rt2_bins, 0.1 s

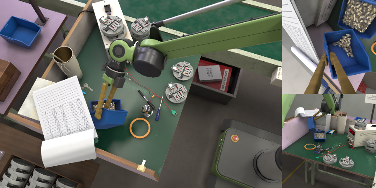R 901 233 194, 9 77 -63, -47 -52 -71, 1. Camera 635 425 1040, 17 -35 -92, -93 -37 -3

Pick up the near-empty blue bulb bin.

0 130 125 127 134 130 126 255
